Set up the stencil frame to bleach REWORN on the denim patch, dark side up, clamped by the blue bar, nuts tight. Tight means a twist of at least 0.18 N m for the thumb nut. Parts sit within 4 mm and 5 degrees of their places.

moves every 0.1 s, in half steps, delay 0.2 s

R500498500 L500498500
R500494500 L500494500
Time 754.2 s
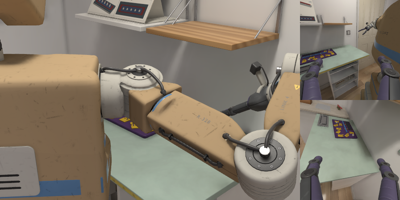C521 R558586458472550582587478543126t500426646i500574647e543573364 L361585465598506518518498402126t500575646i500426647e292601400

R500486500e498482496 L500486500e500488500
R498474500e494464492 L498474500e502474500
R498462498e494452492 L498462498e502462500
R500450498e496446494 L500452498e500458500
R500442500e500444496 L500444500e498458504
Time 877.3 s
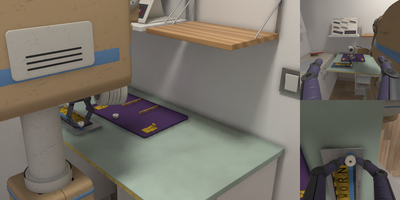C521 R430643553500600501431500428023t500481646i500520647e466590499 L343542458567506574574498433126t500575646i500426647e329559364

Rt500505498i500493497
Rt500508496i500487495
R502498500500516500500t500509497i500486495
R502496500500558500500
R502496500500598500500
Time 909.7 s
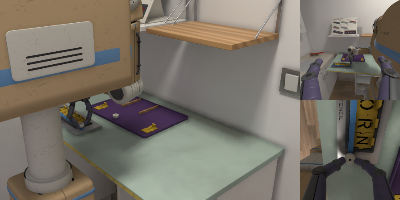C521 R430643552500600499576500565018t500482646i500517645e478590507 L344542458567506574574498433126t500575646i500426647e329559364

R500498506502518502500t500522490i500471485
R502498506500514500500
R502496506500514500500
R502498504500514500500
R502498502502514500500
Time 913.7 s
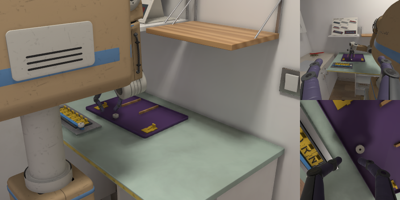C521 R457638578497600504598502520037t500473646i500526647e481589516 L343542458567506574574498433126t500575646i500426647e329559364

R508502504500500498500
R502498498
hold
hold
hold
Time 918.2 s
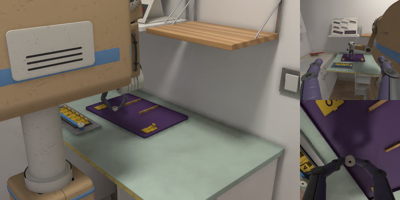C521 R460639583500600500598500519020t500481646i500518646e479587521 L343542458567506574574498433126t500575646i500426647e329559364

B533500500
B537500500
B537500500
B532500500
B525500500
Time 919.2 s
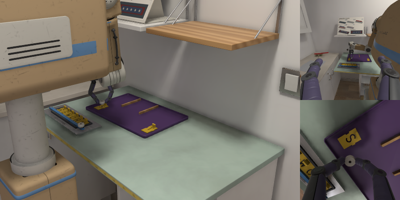C521 R445639601500600501598500519020t500481646i500518646e464587539 L328542476567506574574498433126t500575646i500426647e314559383

R496498502
R480496501500494500500
R456492500500488500500
R426488501500480500500
R402486502500474500500
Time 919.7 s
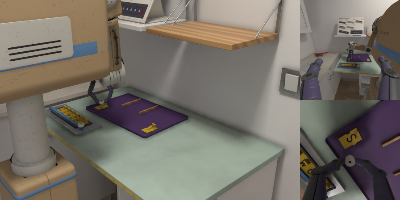C521 R442638601500600501598500521020t500481646i500518646e462587540 L327542477567506574574498433126t500575646i500426647e313559383

R386486502500470502500 L502498498
R378488503500468502500
R380490504500468502500
R378492501500468502500
R392498502500470502500
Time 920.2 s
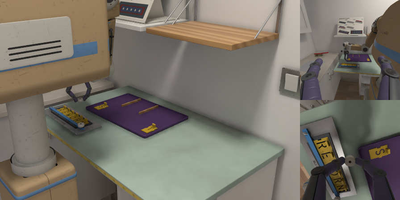C521 R413636602501600500589499545020t500481646i500518646e445582547 L327542476567506574574498433126t500575646i500426647e313559383

R404504502500474502500
R428512501500480502500
R456518500502488502500
R480512499502494502500
hold
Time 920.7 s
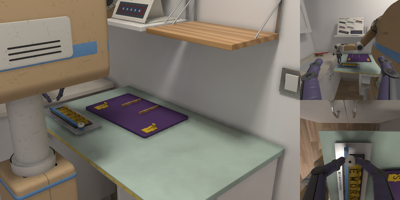C521 R388638603501600499576500565020t500481646i500518646e428573551 L327542476567506574574498433126t500575646i500426647e313559383

hold
R504498498500500502500
R502498500
hold
hold
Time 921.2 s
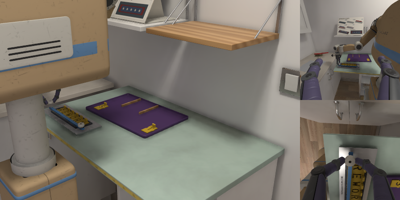C521 R386639603500600500575500566020t500481646i500518646e428573551 L328542476567506574574498433126t500575646i500426647e313559383

hold
hold
R506498498
hold
hold
R504496500
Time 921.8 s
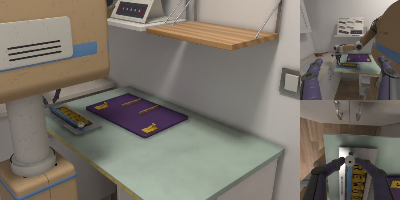C521 R386639603500600500575500566020t500481646i500518646e428573551 L327542476567506574574498433126t500575646i500426647e313559383

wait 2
R504502500
R504506500
R504506500
R504506498
R504504498
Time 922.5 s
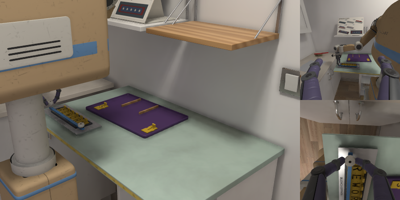C521 R386640603500600500575500566020t500481646i500518646e428573551 L327542476567506574574498433126t500575646i500426647e313559383

hold
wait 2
R504500500
R504504500
R504508498
R504508498
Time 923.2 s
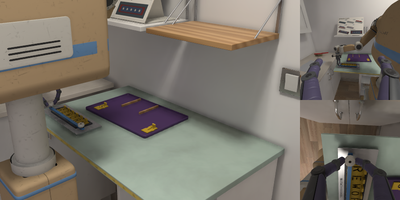C521 R387641603500600500575500566020t500481646i500518646e427573550 L327542476567506574574498433126t500575646i500426647e313559383

hold
R504496498
hold
R504498500
hold
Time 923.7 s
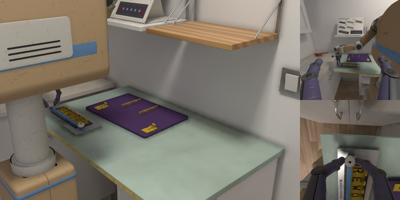C521 R387642603500600500575500566020t500481646i500518646e427572550 L327542476567506574574498433126t500575646i500426647e313559383

hold
hold
R504498500500538500500
R504498500500578500500
R504498498500594500500
R502498498500598498500
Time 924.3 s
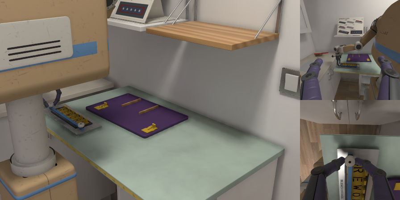C521 R387642603500600500586500551020t500481646i500517646e425571551 L327542476567506574574498433126t500575646i500426647e313559383

R502498500500608498500
R502498500500614498500
R502498498500618498500
R502498498500620498500e476470509
R502498498500620498500
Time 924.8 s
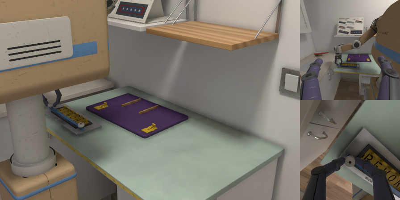C521 R387643603500600500595500467020t500482645i500518646e419566552 L327542476567506574574498433126t500575646i500426647e313559383

R502498498500614500500
R502498498502572500500
hold
hold
hold
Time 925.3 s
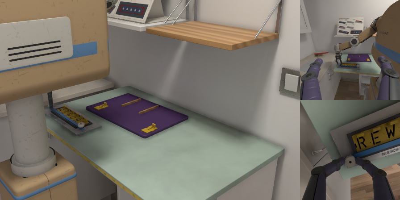C521 R387643603500600500527500404020t500482645i500518646e415560554 L327542476567506574574498433126t500575646i500426647e313559383

Rt500504499i500493498
Rt500499500i500499500
Rt500498500i500502500
Rt500497500i500503500
R502498500500500500500
hold
Rt500499500i500501500
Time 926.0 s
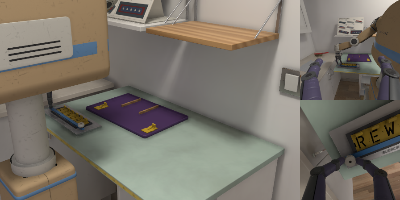C521 R387643603500600500526500403024t500480646i500521646e414559554 L327542476567506574574498433126t500575646i500426647e313559383

hold
R504498498500474500500
R506500498500426502500t500499500
R506500498500390502500i500501500
R506498498500380500500t500499500e522530491
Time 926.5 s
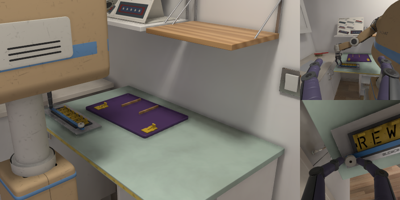C521 R386643603501600500539500408028t500478646i500522646e414559554 L327542476567506574574498433126t500575646i500426647e313559383

R504498498500380500500
R504498498498380502500
R504498498498378502500
R504498498500380502500
R504498500500380502500
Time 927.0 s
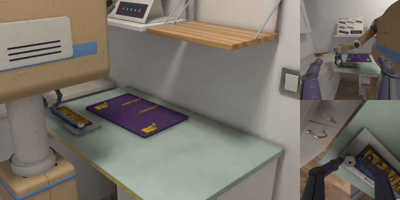C521 R387643603501600500600499493030t500477646i500523646e420567551 L327542476567506574574498433126t500575646i500426647e313559383

R504498500500380502500
R504498500500378502500
R504496500498380502500
R504496500498380502500
R504498500498378502500
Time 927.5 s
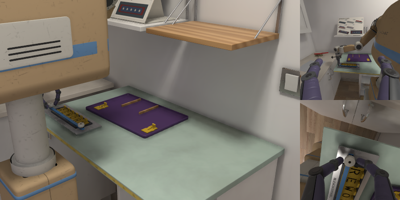C521 R387643603501600500542499591030t500477646i500523646e429573551 L327542476567506574574498433126t500575646i500426647e313559383

R504498498498380502500
R504498498498380502500
R502498500498378502500
R502498500498380502500e507484528
R502496500498380502500
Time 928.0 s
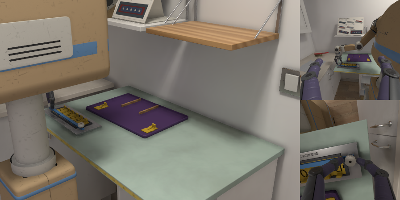C521 R387643603501600500436500577030t500477646i500523646e433574554 L327542476567506574574498433126t500575646i500426647e313559383

R504496500498380502500
R504496498498378502500
R504496498498378502500
R502498498498382500500
R502498500498380500500
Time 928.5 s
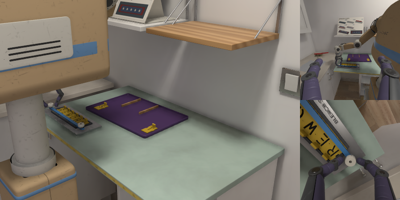C521 R387643603500600501401500488030t500477646i500523646e434570560 L327542476567506574574498433126t500575646i500426647e313559383

R504496500498380500500
R504496500498380502500
R504496498498378502500t500504500i500495500
R504496498500380500500
R504496498500406500500t500504500
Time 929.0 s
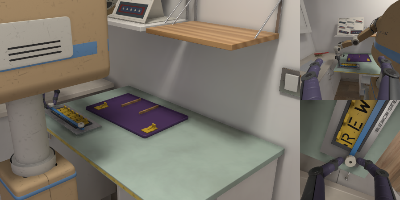C521 R387643603500600500467500406030t500477646i500523646e432561567 L327542476567506574574498433126t500575646i500426647e313559383

R504496498500454500500t500504500i500501500
Rt500501500i500498499
Rt500503499i500493498
R504496498t500507497i500487496
R504496498500528500500t500509497i500486495
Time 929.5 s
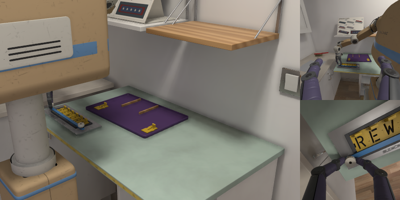C521 R387643603500600500521500402023t500481646i500520646e431557570 L327542476567506574574498433126t500575646i500426647e313559383

R502496498500574500500
R502494498500608502500i500486495
R504494498500620502500e509526484
R502496500500622500500
R502496500500620500500
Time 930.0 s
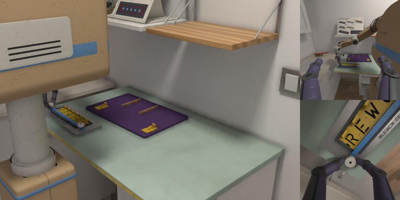C521 R387643603500600500454500411020t500482646i500519646e433561568 L327542476567506574574498433126t500575646i500426647e313559383

R502496500502622500500
R502496500502624500500e501532468
R504496500500622500500
R504496500500620500500
R504496502502620498500
